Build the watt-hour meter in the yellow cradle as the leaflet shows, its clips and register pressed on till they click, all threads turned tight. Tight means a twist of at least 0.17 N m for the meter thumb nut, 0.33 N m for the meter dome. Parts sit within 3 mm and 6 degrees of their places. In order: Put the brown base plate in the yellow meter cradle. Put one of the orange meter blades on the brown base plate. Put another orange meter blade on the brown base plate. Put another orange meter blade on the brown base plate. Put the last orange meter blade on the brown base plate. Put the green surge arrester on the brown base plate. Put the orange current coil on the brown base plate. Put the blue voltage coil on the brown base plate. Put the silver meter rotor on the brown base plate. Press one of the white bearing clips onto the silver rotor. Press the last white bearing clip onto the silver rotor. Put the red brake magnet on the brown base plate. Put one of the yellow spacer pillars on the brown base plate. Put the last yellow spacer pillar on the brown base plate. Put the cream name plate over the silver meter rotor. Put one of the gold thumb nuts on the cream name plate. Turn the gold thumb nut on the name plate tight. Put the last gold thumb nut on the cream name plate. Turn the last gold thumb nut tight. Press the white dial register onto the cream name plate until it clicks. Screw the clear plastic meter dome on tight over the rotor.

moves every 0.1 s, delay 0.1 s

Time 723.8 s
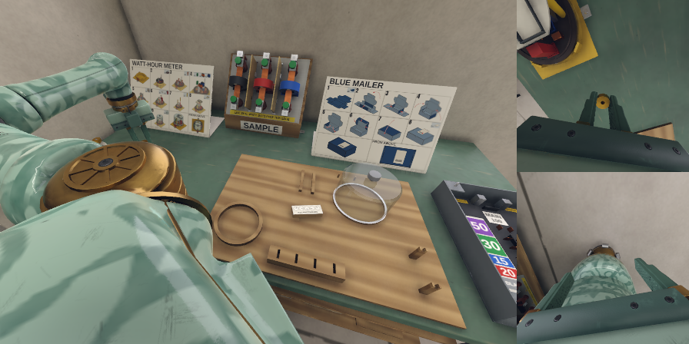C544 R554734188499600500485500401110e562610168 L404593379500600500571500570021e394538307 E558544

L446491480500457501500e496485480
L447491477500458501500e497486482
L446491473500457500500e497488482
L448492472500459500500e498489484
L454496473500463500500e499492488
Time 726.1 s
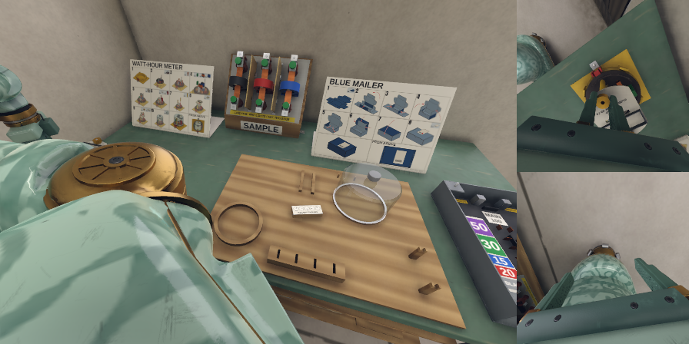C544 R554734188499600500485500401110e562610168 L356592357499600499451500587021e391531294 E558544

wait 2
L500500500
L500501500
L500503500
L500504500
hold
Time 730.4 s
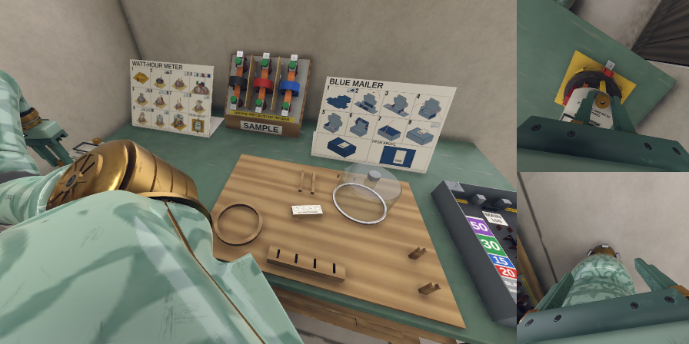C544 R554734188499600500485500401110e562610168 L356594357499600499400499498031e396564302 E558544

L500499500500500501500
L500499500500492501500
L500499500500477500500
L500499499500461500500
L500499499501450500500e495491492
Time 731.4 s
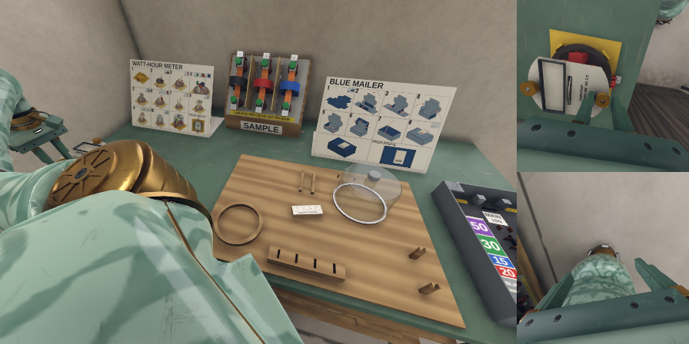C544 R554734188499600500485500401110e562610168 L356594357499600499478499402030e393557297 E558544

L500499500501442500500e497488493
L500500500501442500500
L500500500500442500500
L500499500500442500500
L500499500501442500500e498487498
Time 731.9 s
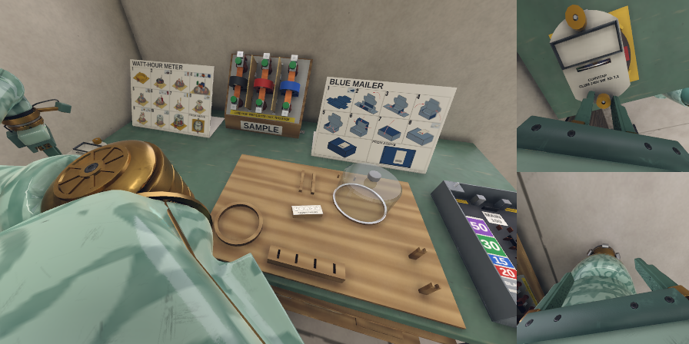C544 R554734188499600500485500401110e562610169 L356595357499600499571500429030e391549294 E558544

L500500500501442500500
L500500500501441500500
L500499499501443500500e499485498
L500499499501443500500
L500499500501441500500
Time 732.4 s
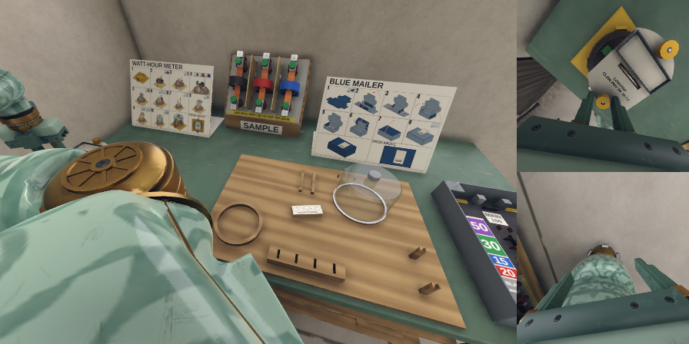C544 R554734188499600500485500401110e562610168 L356594357498600499590502543030e390540293 E558544

L500499500501442499500e500485503
L500500500501442499500
L500500500500442500500
L501499500500442500500
L501499500501442500500e502485504
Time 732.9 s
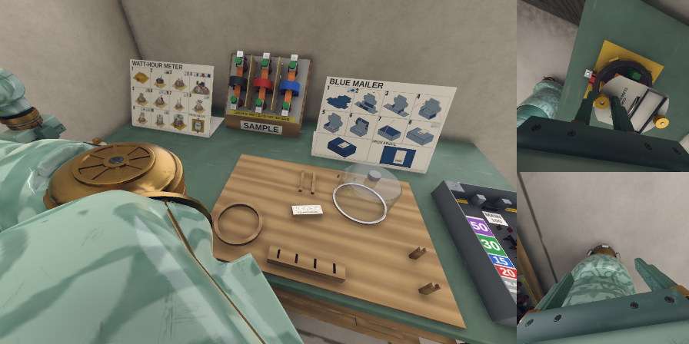C544 R554734188499600500485500401110e563610168 L356594357499600499500501600030e391531294 E558544

L500500500501448500500
L500500500501455500500
L500499499500469500470
L500499499500487500500
hold
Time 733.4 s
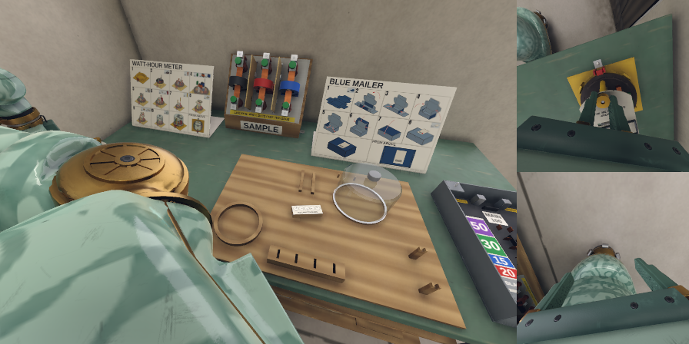C544 R554734188499600500485500401110e562610168 L356594357499600499428500570021e392523296 E558544

hold
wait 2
L499499500500516500500
L499499500500533500500
L499499500500546500500
L499499500500555500500e496518494
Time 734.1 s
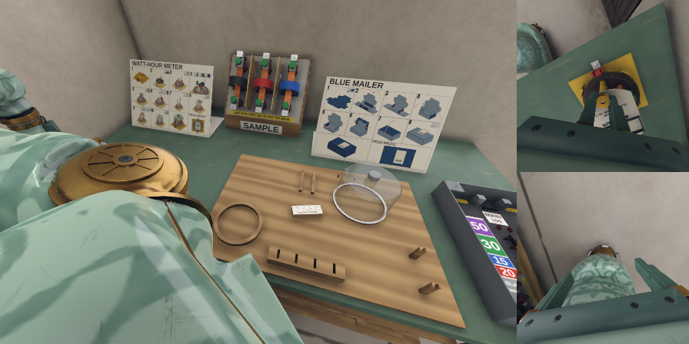C544 R554734188499600500485500401110e562610168 L356594357499600499446500584021e392525295 E558544

L499499500500557500500
L499499500499558500500
L499499500499559500500
L499499500500559500500e499520497
L499499500500559500500
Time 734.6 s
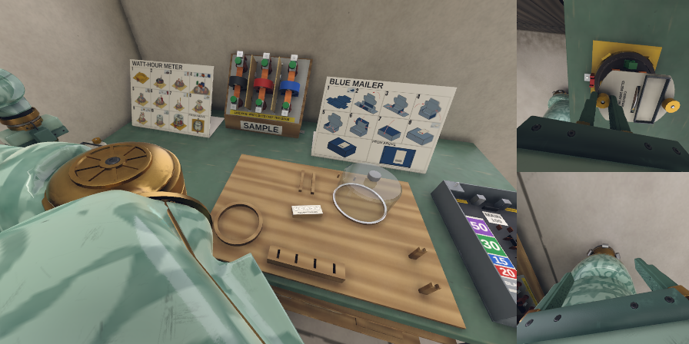C544 R554734188499600500485500401110e562610168 L356594357499600499549501587021e390534293 E558544

L499499500499559500500
L499499500500559501500
L499499500500559501500e500518502
L499499500499559500500
L499499500500558500500
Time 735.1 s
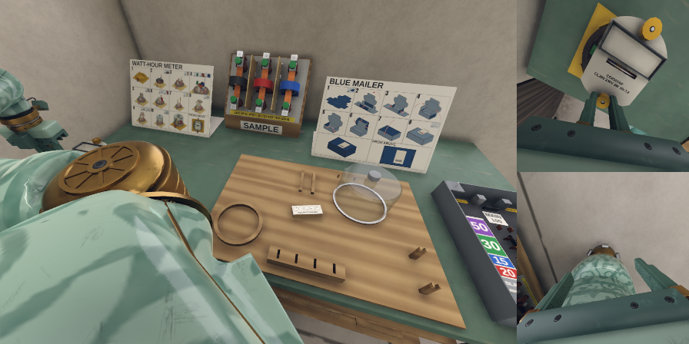C544 R554734188499600500485500401110e562610168 L356594357499600499600501493021e390544293 E558544

L499499500500558500500
L499499500500559501500e502516505
L499499500500559501500
L499499500499559500500
L499499500499559500500e504515507
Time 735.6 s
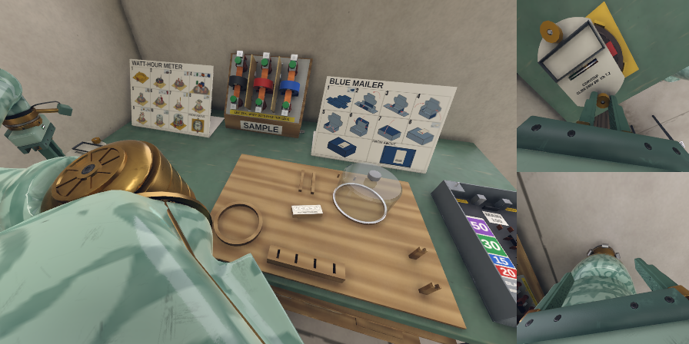C544 R554734188499600500485500401110e563610168 L356594357499600500537500407021e391552295 E558544

L499499500500558501500
L499499500500559501500
L499499500500558500500e505512507
L499499500500559500500
L499499500500557501500e506513508
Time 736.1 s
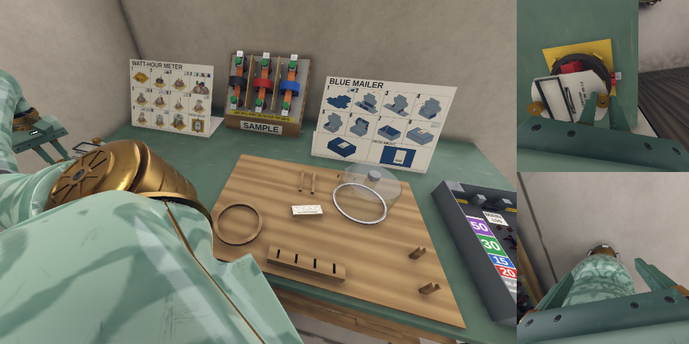C544 R554734188499600500485500401110e562610168 L356594357499600499432499426021e393559298 E558544

L499499500500550501500
L499499500499539500500
L499499500500522501500
L499499500500507501500
hold
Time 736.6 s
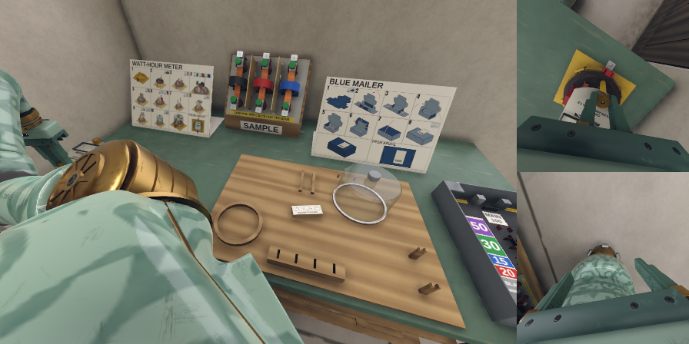C544 R554734188499600500485500401110e562610168 L356595357499600499400499497021e396564301 E558544

hold
L499499500500500500510
L499499500500500500509
hold
hold
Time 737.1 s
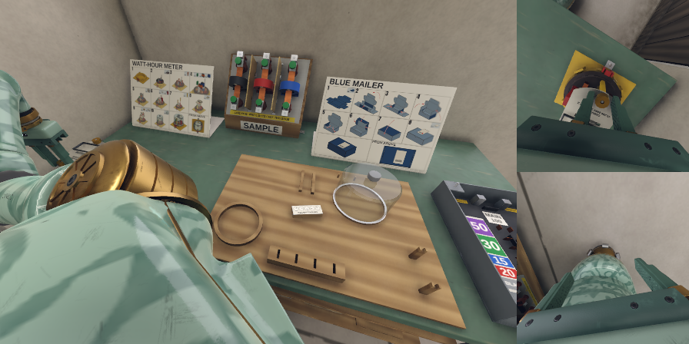C544 R554734188499600500485500401110e562610168 L356594357499600499400499498030e396564301 E558544

L500500500500491501500
L500500500500476501500e499499498
L500500500500462500500
L501500500501450500500
L500499499501443500500e495490491
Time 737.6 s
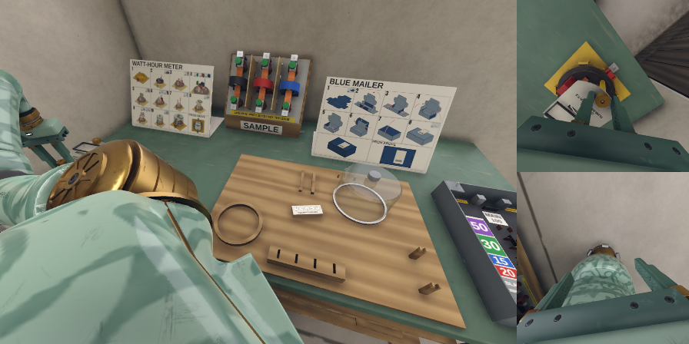C544 R554734188499600500485500401110e562610168 L356595357499600499410498456030e395562300 E558544

L500499499501442500500
L500500500500443500500
L500499500500442500500
L500499500501441500500e496488496
L500499500501442500500
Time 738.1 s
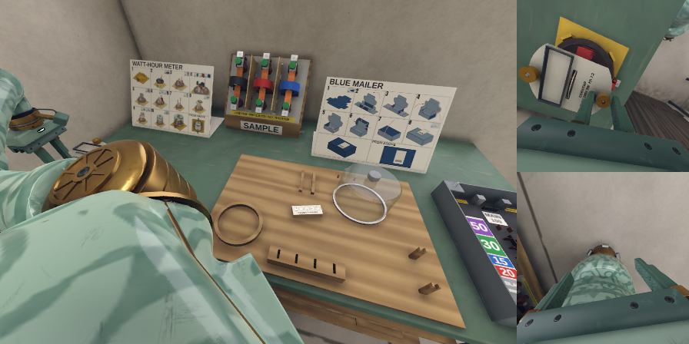C544 R554734188499600500485500401110e562610169 L356595357498600499501499400030e392555296 E558544

L500500500501443500500
L500500499501442500500
L500499500501442500500e498487496
L500499500500442500500
L500500500500441499500
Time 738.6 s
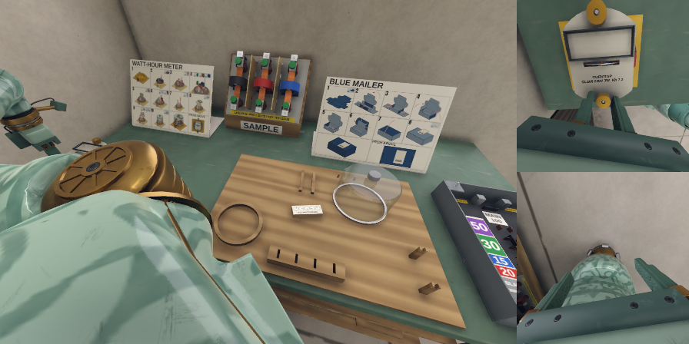C544 R554734188499600500485500401110e562610168 L356594357498600499590501457030e390547293 E558544

L500499500501442500500e499486497
L500499500501442500500
L500500500501442500500
L500500500500442500500
L500499500501442500500e500486502
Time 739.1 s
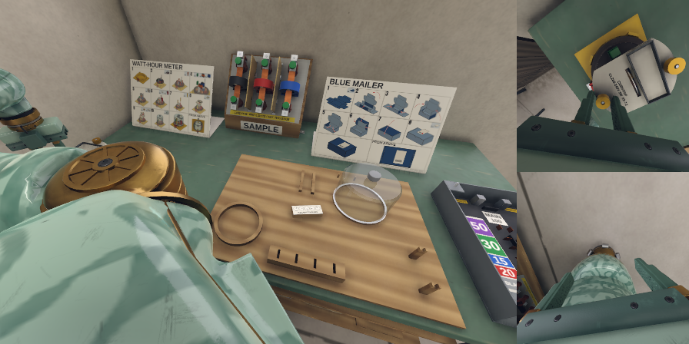C544 R554734188499600500485500401110e562610168 L356595357498600499578502562030e390539293 E558544

L500499500501442500500
L501500499501442500500
L500499500501442500500
L500499500501442500500
L500500500500448500500e503487505
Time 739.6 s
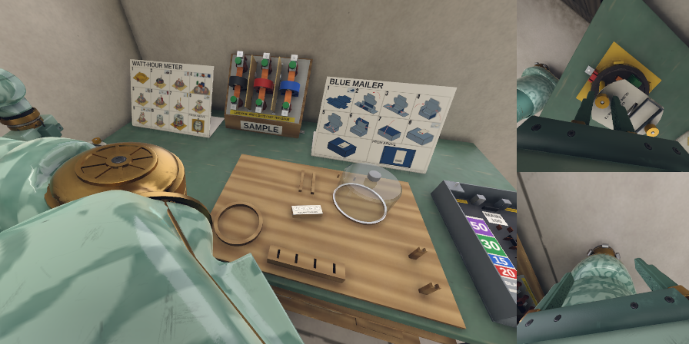C544 R554734188499600500485500401110e562610168 L356594357498600499477500597030e391529294 E558544

L500500500500456500500
L500499500501469500470
L500499499501487500500
hold
L499499500500500500500
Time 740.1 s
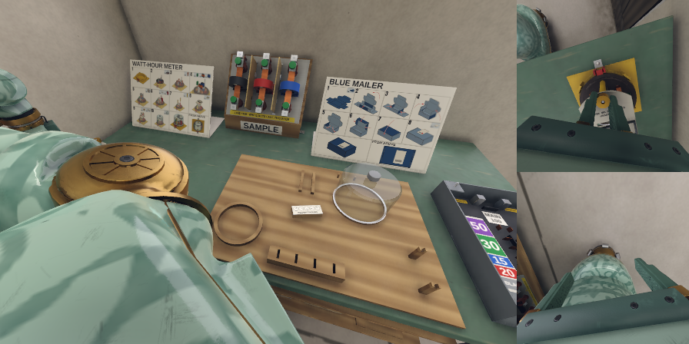C544 R554734188499600500485500401110e562610169 L356595357499600499428500569021e392524296 E558544

hold
hold
L499499500500516500500
L499499500500534500500
L499499500500546500500
L499499500499555500500
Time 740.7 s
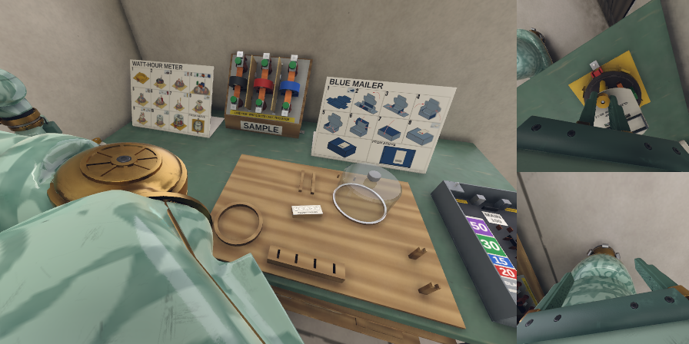C544 R554734188499600500485500401110e562610169 L356595357499600499446500584021e392525295 E558544

L499499500499558500500e497520497
L499499500499560500500
L499499500499560500500
L499499500500559500500
L499499500500559500500e499519500
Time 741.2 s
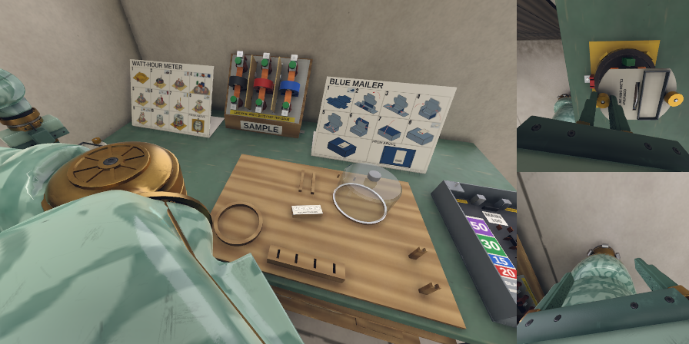C544 R554734188499600500485500401110e562610168 L356595357499600499558501581021e390535293 E558544

L499499500499559500500
L499499500499559500500
L499499500500559500500
L499499500500559500500e501517503
L499499500500560500500
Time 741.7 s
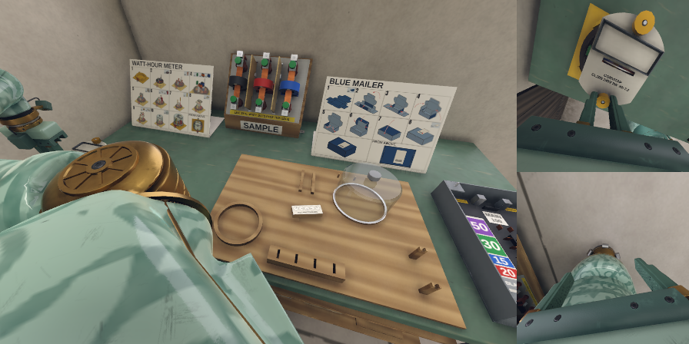C544 R554734188499600500485500401110e563610168 L356595357499600499598501482021e390543293 E558544

L499499500500559500500
L499499500500560500500e503516505
L499499500500559500500
L499499500500558501500
L499499500499559501500e503514507
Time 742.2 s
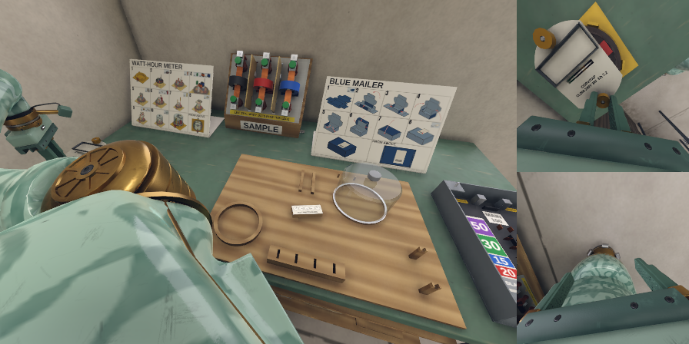C544 R554734188499600500485500401110e563610168 L356594357499600499538500407021e391552295 E558544

L499499500499559501500
L499499500500559500500
L499499500500559500500e506514507
L499499500500559500500
L499499500499557500500
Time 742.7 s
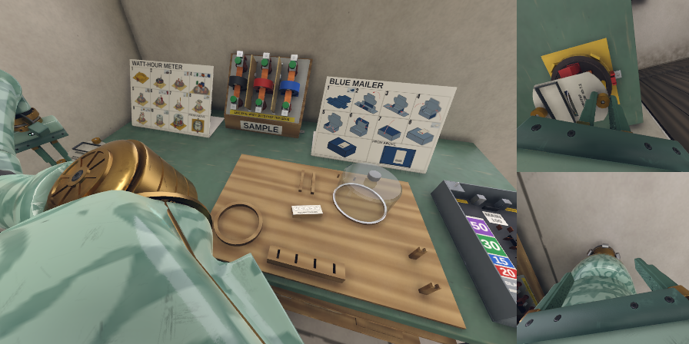C544 R554734188499600500485500401110e562610168 L356595357499600499425499434021e394560298 E558544

L499499500500549501500e506512509
L499499500500538501500
L499499500500522501500
L499499500500508500500
hold
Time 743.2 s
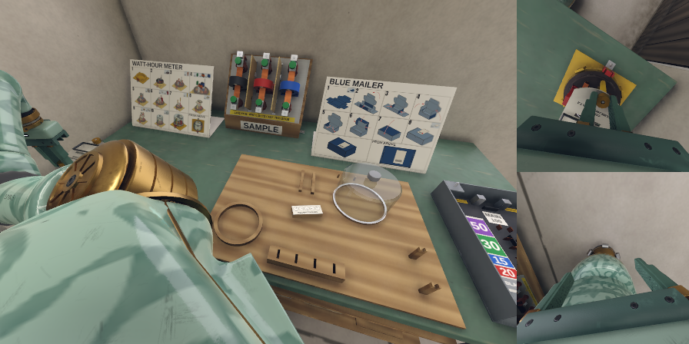C544 R554734188499600500485500401110e562610168 L356595357499600499400499497021e396564302 E558544

hold
L499499499500500501510
L499499499500500501509
hold
hold
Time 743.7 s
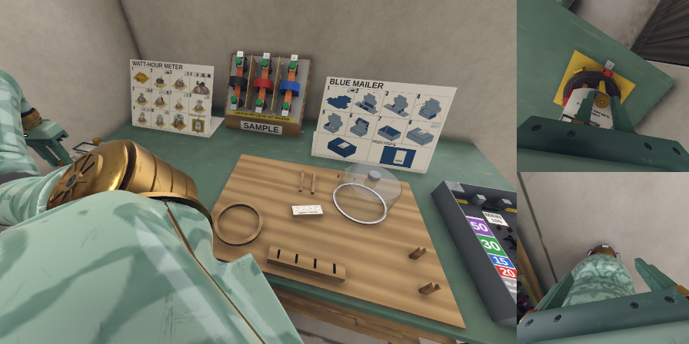C544 R554734188499600500485500401110e562610168 L356595357499600499400499498030e396564302 E558544

L500500501500497500500
L500500500500484500500
L500500500500469500500
L500499500501455500500e496493495
L500499500501446500500
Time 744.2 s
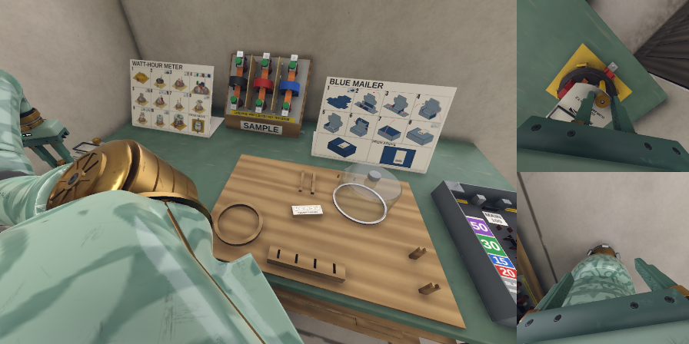C544 R554734188499600500485500401110e562610168 L356595357499600499404498474030e395563300 E558544

L500500500501443500500
L500500499500442500500
L500499499500442500500e496488494
L500499500501441500500
L500500500501442500500
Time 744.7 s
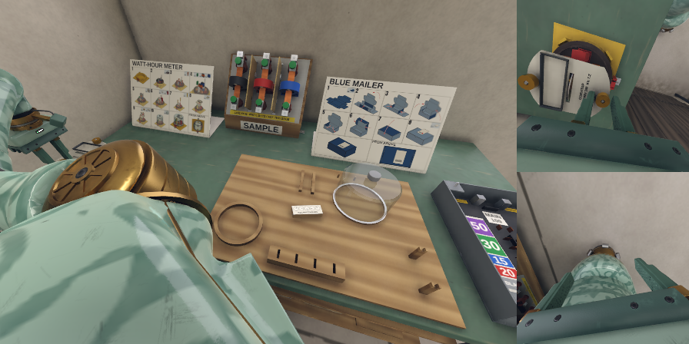C544 R554734188499600500485500401110e562610168 L356595357499600499490499401030e392556297 E558544

L500500499501442500500
L500499500501442500500e497488497
L500499500500442500500
L501500500500442500500
L500500500501442500500e498486497
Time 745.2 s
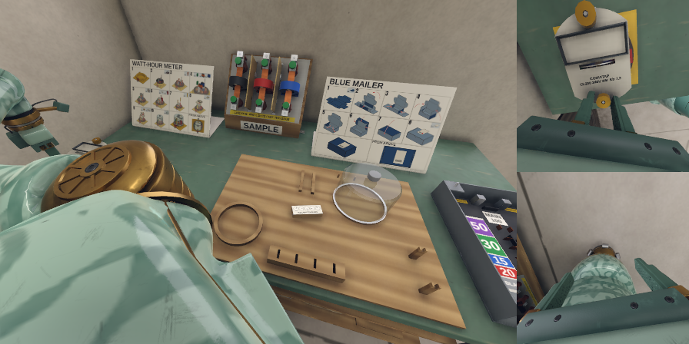C544 R554734188499600500485500401110e562610168 L356595357498600499585501448030e391549294 E558544

L500499500501443500500
L500499500501442500500
L500499500501442500500e499486500
L500500500501442500500
L500500500501442500500
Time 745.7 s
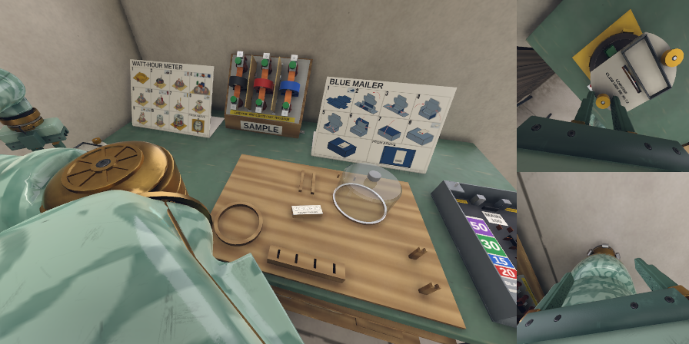C544 R554734188499600500485500401110e562610169 L356595357498600499584502554030e390540293 E558544

L500499500501443500500
L500499500501442500500e501485502
L501499500501442500500
L501500500501442499500
L500500499500444499500
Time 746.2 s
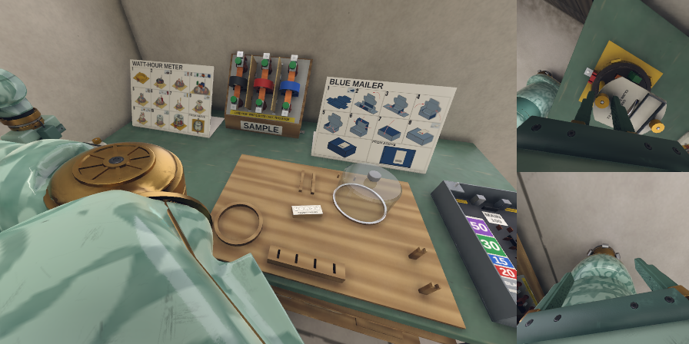C544 R554734188499600500485500401110e562610169 L356595357498600499489500599030e391531294 E558544

L500499500500451500500
L500499500501461501470
L500500499501479500500e501496499
L499500500500494500500
L499499500500499500500
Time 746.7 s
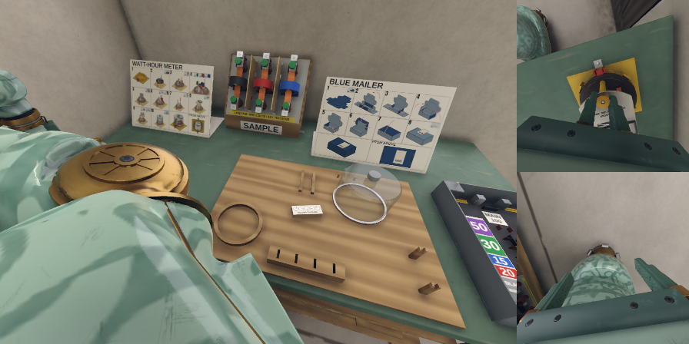C544 R554734188499600500485500401110e562610168 L356595357499600499428500569021e392524296 E558544

hold
hold
L499499500500517500500
L499499500500534500500
L499499500500546500500
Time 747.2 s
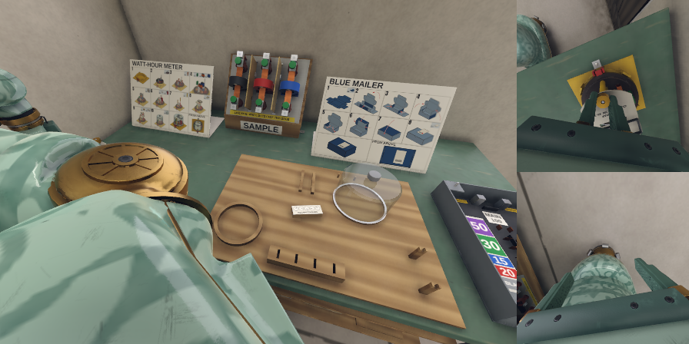C544 R554734188499600500485500401110e562610168 L356595357499600499440500580021e392524296 E558544

L499499500500555500500e496519495
L499499500499558500500
L499499500499559500500
L499500500500559500500
L499500500500559500500e498519499
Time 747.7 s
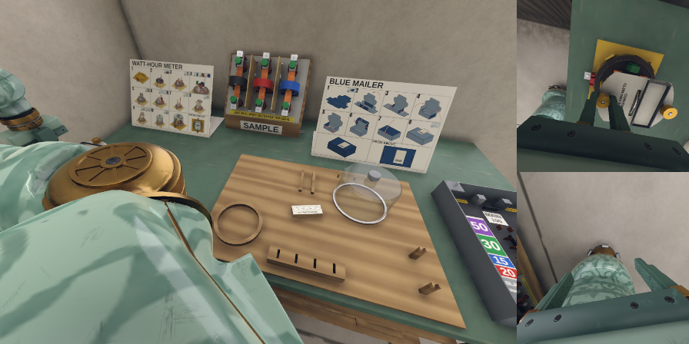C544 R554734188499600500485500401110e563610168 L356595357499600499529501596021e390533293 E558544

L499499500499559500500
L499499500499559500500
L499499500500559500500e501519500
L499499500500560500500
L499499500500559500500
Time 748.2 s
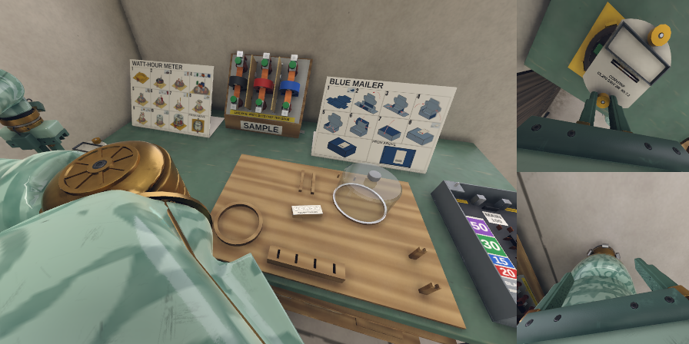C544 R554734188499600500485500401110e562610168 L356595357499600499599501516021e390543293 E558544

L499499500500559500500
L499499500500559500500e503517503
L499499500499558500500
L499499500499559500500
L500499500500559500500
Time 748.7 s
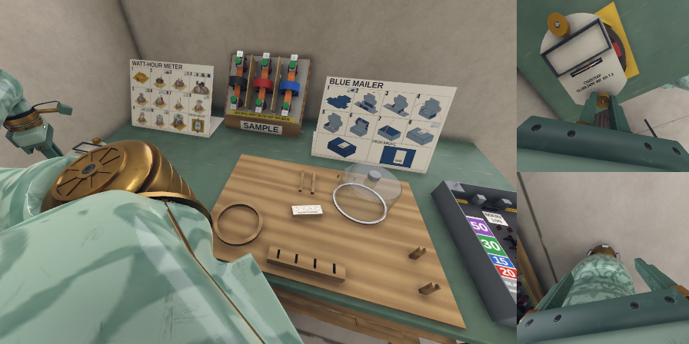C544 R554734188499600500485500401110e562610168 L356595357499600499548500412021e391551294 E558544

L500500500500559500500e505516506
L499500500500558500500
L499500500500558500500
L499500500500559500500e505513508
L499500500499559500500
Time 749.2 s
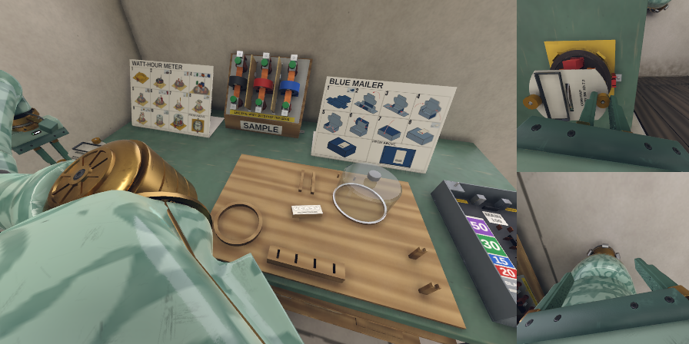C544 R554734188499600500485500401110e562610168 L356595357499600499441499419021e393558297 E558544

L499500500499556500500
L499500500500548500500e506511507
L499500500500538500500
L499500500500522501500
hold
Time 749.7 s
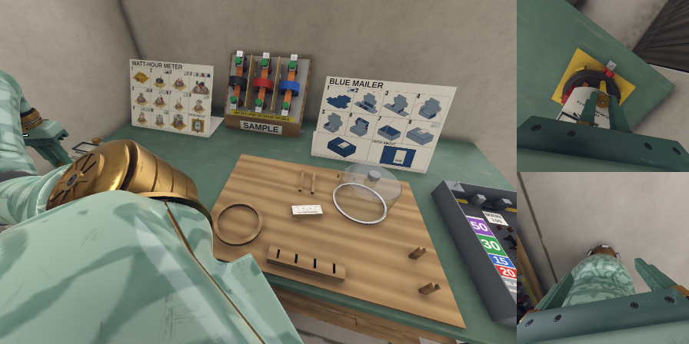C544 R554734188499600500485500401110e562610168 L356595357499600499400499495021e396564301 E558544

L499500499500501500500
hold
hold
L499500500500500500510
L499500500500499500509
hold
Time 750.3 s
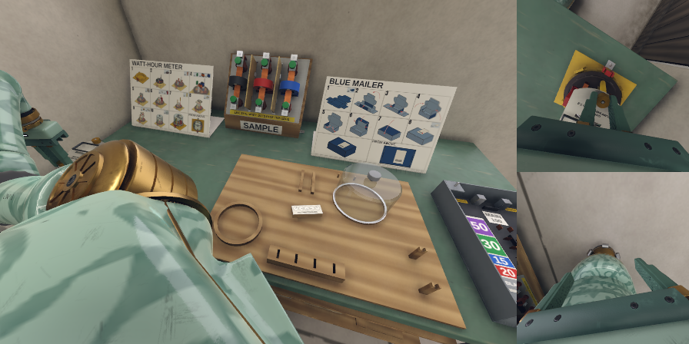C544 R553734188499600500485500401110e562610168 L356595357499600499400499498027e396564302 E558544

hold
L500499499500498501500
L500499499500485501500
L500499500500469500500
L500499500501455500500e496493496
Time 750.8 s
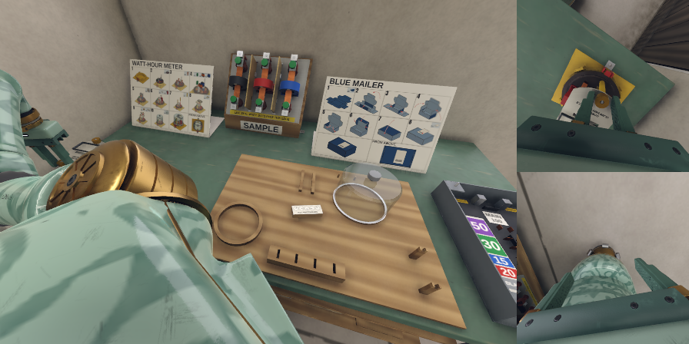C544 R554734188499600500485500401110e563610168 L356595357498600499400498493030e395563301 E558544

L500499500501446500500
L500500500501443500500
L500500499501442500500
L500499500501441500500e496489494
L500499500500442500500
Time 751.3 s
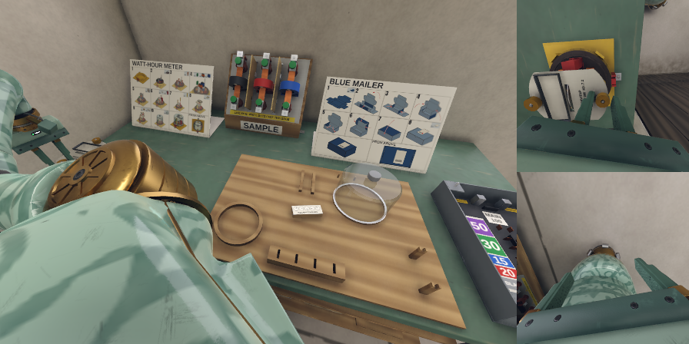C544 R554734188499600500485500401110e562610168 L356595357499600499457499410030e393557297 E558544

L501500500500442500500
L500500499501442500500e496487495
L500499499501442500500
L500499500501442500500
L500499501501441500500e498487498
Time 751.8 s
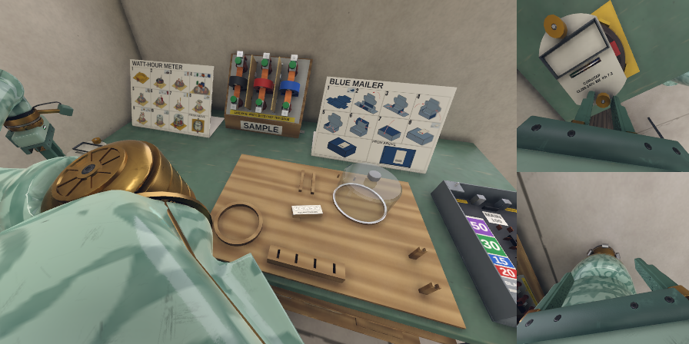C544 R554734188499600500485500401110e562610168 L356595357498600499562500422030e391550294 E558544

L500500500501442500500
L501500500501442499500
L500499499500442499500
L500499499500441500500e500485499
L500500500501442500500
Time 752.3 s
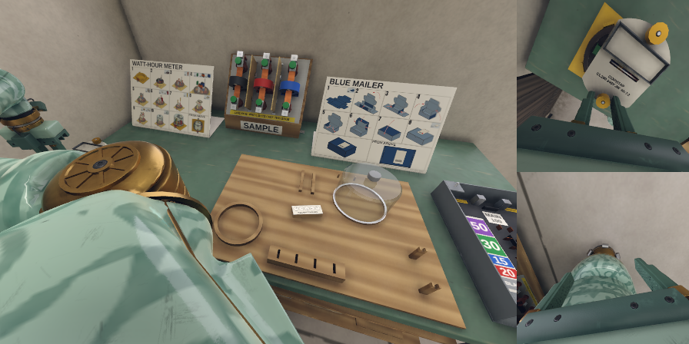C544 R554734188499600500485500401110e562610168 L356595357499600499599501512030e390541293 E558544

L500500500501442500500
L500499500500442500500
L500499500500442500500e502484502
L500499500501443500500
L500500500501442500500
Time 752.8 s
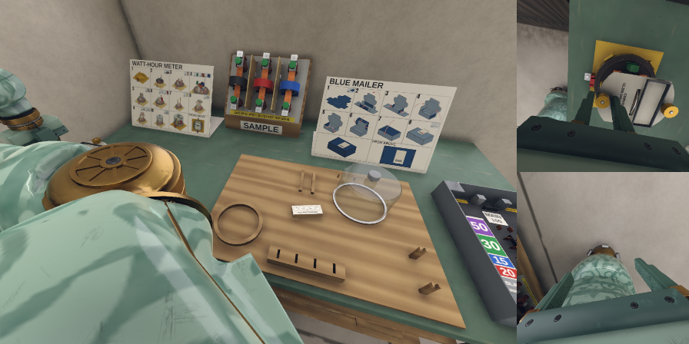C544 R554734188499600500485500401110e562610168 L356595357499600499522502598030e390532294 E558544

L500500500501443500500
L500499500501451500500e502488504
L500499500500462500470
L500500500500478500500
hold
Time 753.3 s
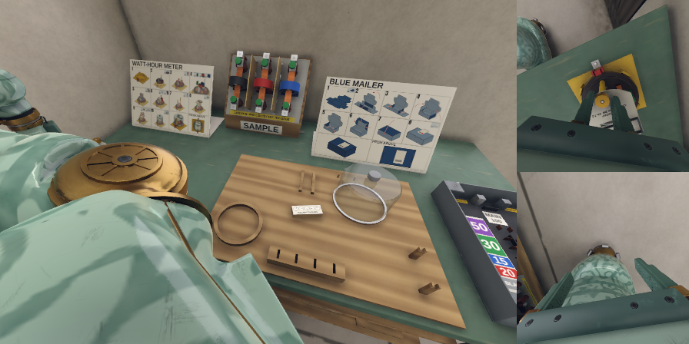C544 R554734188499600500485500401110e562610168 L356595357499600499432500573024e392525296 E558544

hold
hold
hold
L500500500500516500500
L500500500500533500500
L500500500500546500500
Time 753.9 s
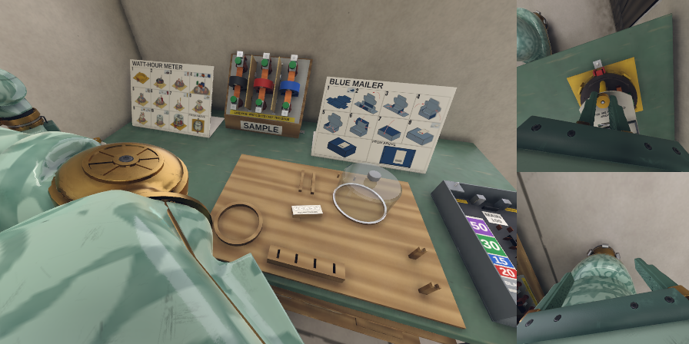C544 R554734188499600500485500401110e562610168 L356595357499600499434500575021e392525296 E558544

L500500500500555500500
L500500500500557500500e496520496
L500500500499558500500
L500500500499559500500
L500500500499558500500
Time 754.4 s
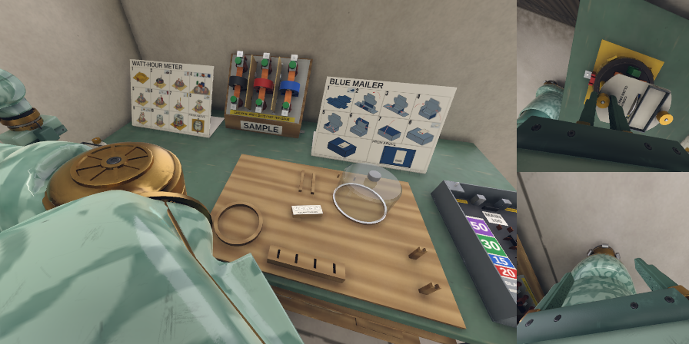C544 R554734188499600500485500401110e563610168 L356595357499600499529501596021e390533293 E558544

L500500500499558500500e500519499
L500500500499558500500
L499500500499558500500
L499500500499559500500
L499500500499558500500e502518503
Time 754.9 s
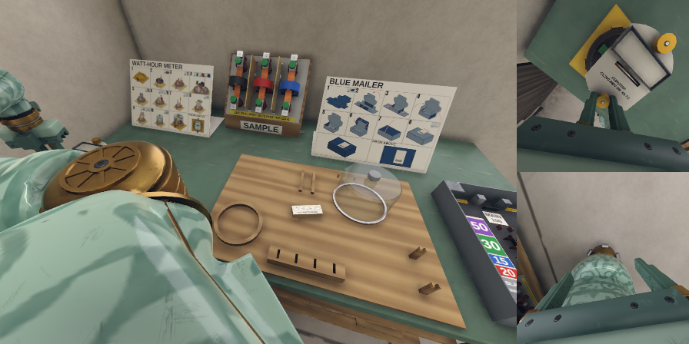C544 R554734188499600500485500401110e563610168 L356595357499600500596501526021e390542293 E558544

L499500500499558500500
L499500500500558500500
L499500500500556500500
L499500500500548500500e503513503
L499500500499539500500
